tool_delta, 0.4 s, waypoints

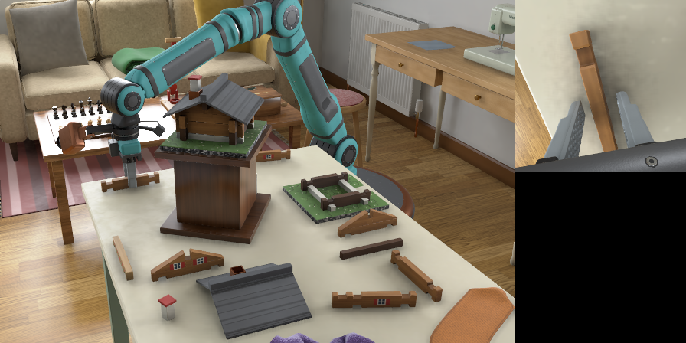R -327 693 1432, 0 100 0, 38 0 -93, 36. Base. Camera 713, 0 42 91, 100 0 0

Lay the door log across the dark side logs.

R500500499500500500464
